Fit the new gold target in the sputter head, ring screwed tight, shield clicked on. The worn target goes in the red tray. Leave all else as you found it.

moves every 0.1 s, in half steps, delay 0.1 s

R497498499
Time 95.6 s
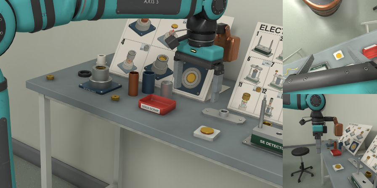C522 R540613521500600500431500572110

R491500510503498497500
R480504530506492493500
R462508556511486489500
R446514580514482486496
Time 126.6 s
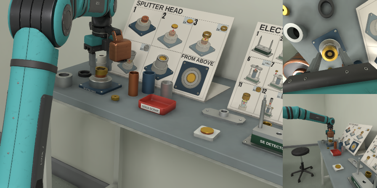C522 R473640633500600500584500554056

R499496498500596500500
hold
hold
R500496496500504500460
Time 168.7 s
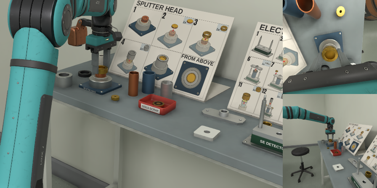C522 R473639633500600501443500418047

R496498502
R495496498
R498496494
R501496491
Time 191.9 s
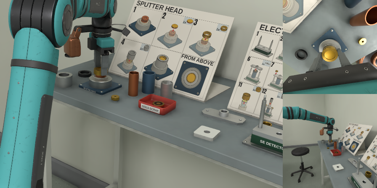C522 R473641633500600500539500408047

R499496498500630500500
R499496498500630500500
R499496498500630500500
R499496498500630500500
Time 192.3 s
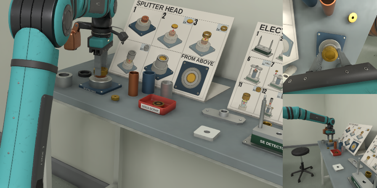C522 R473641633500600500465500407047

R499496498500630500500
R499496498500630500500
R499496498500630500500
R499496498500630500500
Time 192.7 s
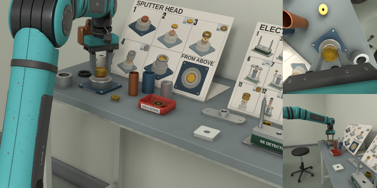C522 R473641633500600500410500457047

R499496498500630500500
R499496498500630500500
R499496498500630500500
R499496498500622500500
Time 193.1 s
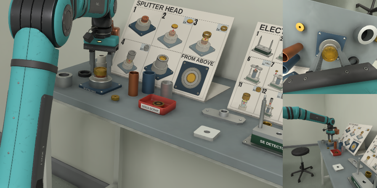C522 R472641633500600500405500531047

R499496498500608500500
R499496498500580500500
R499496498500548500500
hold
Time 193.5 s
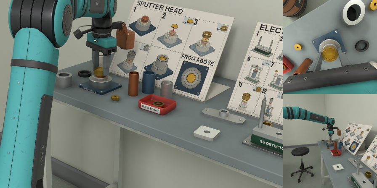C522 R473641633500600500437500577048

hold
hold
hold
R499496498500514500500
R499496498500524500500
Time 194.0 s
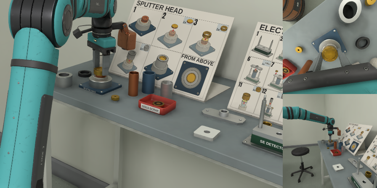C522 R473641633500600500441500581047

R499496498500522500500
hold
hold
hold
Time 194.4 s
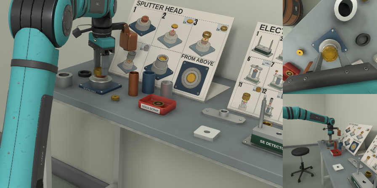C522 R473641633500600500450500587047

R499496498500524500500
R499496498500544500500
R499496498502546499500
hold
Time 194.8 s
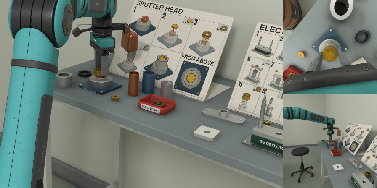C522 R473641633500600500461500592048

hold
R499496498500506500500
hold
hold
R499496498500504500515
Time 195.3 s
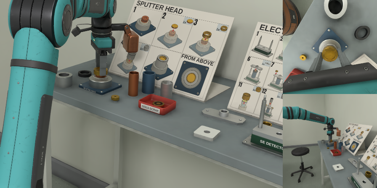C522 R472641633500600500469500595047

hold
hold
hold
hold
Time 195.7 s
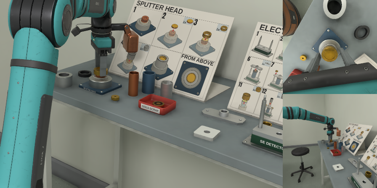C522 R472641633500600500470500595063

hold
R501478497506488500500
R500460500513478499500
R498444501518468497500
R496440500522464495500
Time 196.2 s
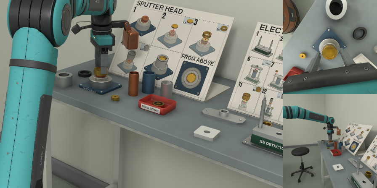C522 R472637633501600504463497593063

R488442498523460493500
R483446496523460493504
R475454493521460494500
R470460491521460494503
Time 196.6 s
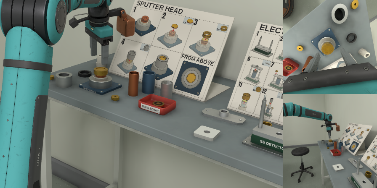C522 R470628633502599517443487581067

R462466487521460494500
R455470484521460494504
R450474484521460494500
R449478482521460494504
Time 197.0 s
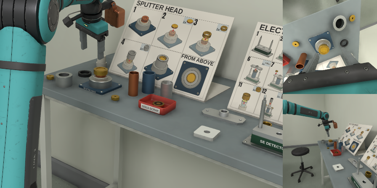C522 R464623631500596529425481563074

R449478480520460492500
R449478480520460492503
R447480481522460491500
R449484482523460493504
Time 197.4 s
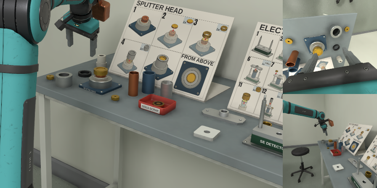C522 R455620629497592539411479541081

R454492482523462493500
R459500484523462493500
R465508488524462490500
R471518492524464490500
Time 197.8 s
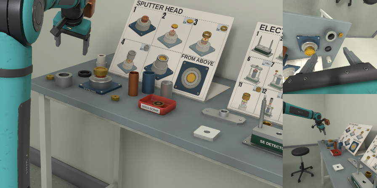C522 R448619626491586550404480517085

R478532494526464489500
R485542495527464491500
R491552499528464489500
R496558500528466489500
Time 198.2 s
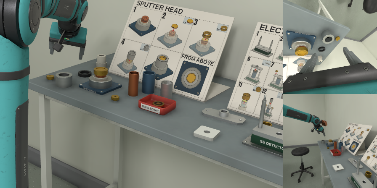C522 R444625626484579560401485493085

R496560502530468488500
R498558501530470488500
R498550501526474489500
R500538500518480491500
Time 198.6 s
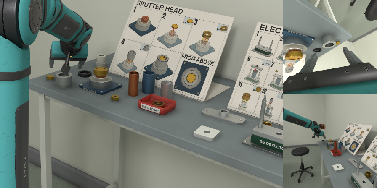C522 R443635626477569568404495473085

R499522498510488494500
hold
hold
hold
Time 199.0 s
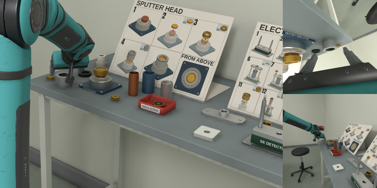C522 R443640626475566571406500466085

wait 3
R496508510503500501497
R491522525507500501492
R486536540510500503500
R484542545510500504496
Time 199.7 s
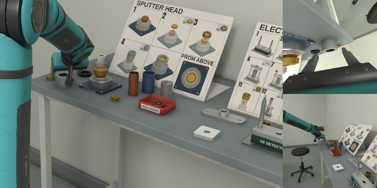C522 R442642629474564572406500466077

R483538544508500503500
R485532538505500502500
R489524531
R492518523503500501500
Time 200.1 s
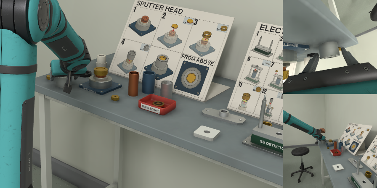C522 R439649637473561575406500466073

R495508513
R498502505502500499497
hold
R499496498500500500500
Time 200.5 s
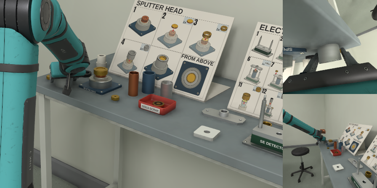C522 R439651639473560575406500466070

hold
R498498496500500500460
R498498496500500500460
R500498496500500500490
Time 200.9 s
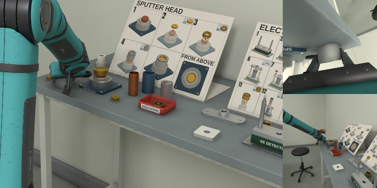C522 R439651639473560575406500466057

R501498497500500500490
R501498497500500500490
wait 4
R501476497502504499500
R504452498502510499500
R512418497500518500500
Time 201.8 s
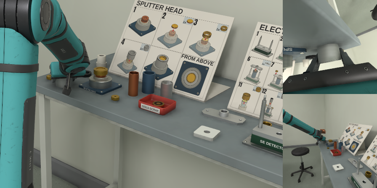C522 R439651639473560575406500467057

R527402498500524500500
R558408498500532500500
R589428496502538499500
R615454496502542499500
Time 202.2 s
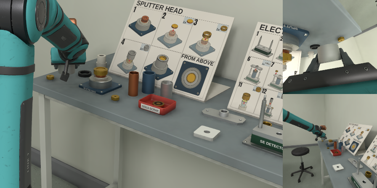C522 R443637639483561578402500479057

R625468494502544499500
R623478495502542499500
R610486494500536500500
R582496495500528500500
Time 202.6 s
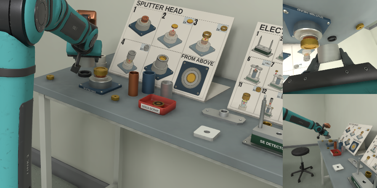C522 R462631639502560580400500502057

R552506494500520500500
hold
R509504496
hold
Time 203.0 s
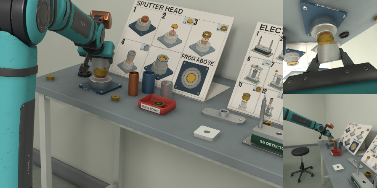C522 R473632639512560579401500516057

hold
hold
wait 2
R501514497
R502532499
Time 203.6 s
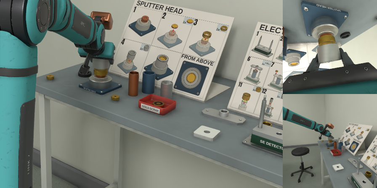C522 R474632639513560579401500516057

R502544499
R500546500
R499536498
R499528498
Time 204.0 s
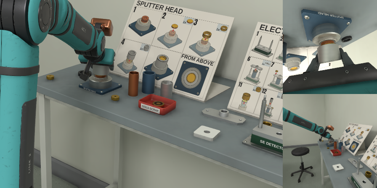C522 R474639639513560579401500516057

R498516496
hold
hold
hold
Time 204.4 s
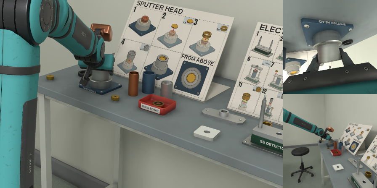C522 R474642639513560579401500516057

R501508497
R501514497
R501520497
R501524497
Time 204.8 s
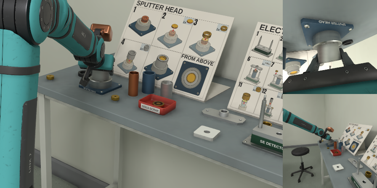C522 R474642639513560579401500516057

hold
hold
hold
R501516497
R501508497
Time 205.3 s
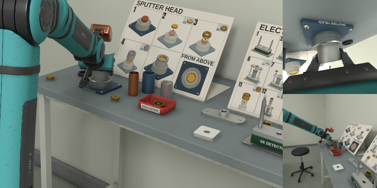C522 R473643639513559579401500516057

R501500497
R501494497
R501492497
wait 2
R503492497497502499519
hold
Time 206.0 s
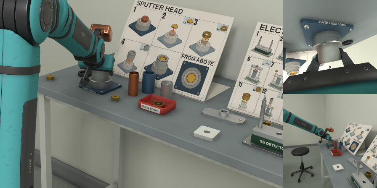C522 R474643639513560579401500516059

hold
R499496498500500500500
hold
hold
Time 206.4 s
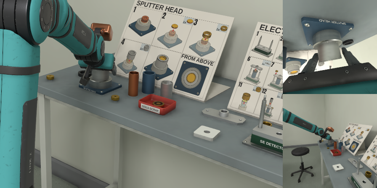C522 R474642639513560579401500517076

hold
R496486480500500500504
R493474462498500501513
R490454437
R487442419496500502506
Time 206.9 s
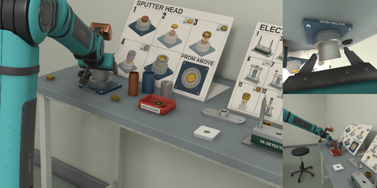C522 R473641637513560579401500517089

R483436405496500500500
R483438399496500500500
R482446404
R486456413498500501500
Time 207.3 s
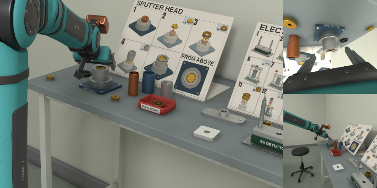C522 R471631622513562577401500517095

R490468433
R494478453
R496488474
hold
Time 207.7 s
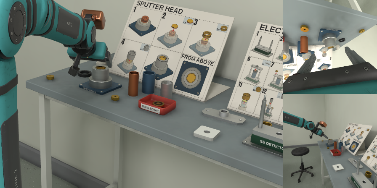C522 R469625610513563577401500517095

hold
hold
hold
hold
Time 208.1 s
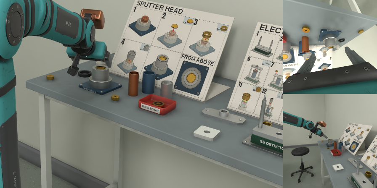C522 R469625609513563577401500517095

hold
hold
hold
hold
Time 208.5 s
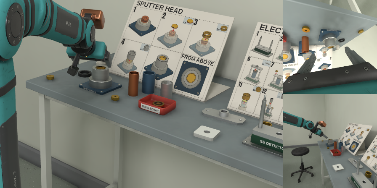C522 R469625609513563577401500517095

hold
hold
hold
hold
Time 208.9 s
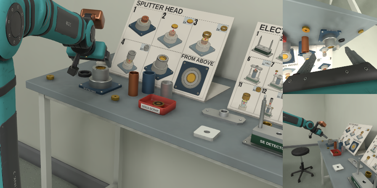C522 R469625609513563577401500517095

done
